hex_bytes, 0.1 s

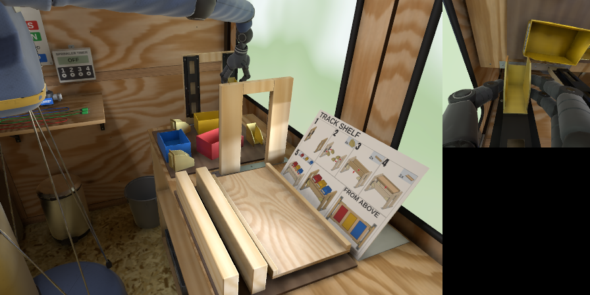R 64 453 1494, -15 95 27, -93 -4 -37, 45, tips 0 -33 176, 15 34 178, -15 34 179. Base. Camera 661, 0 48 88, 100 0 0

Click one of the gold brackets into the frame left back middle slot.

7FA7FF809800800800A198007B67FF80083D80080083D7FF800800800
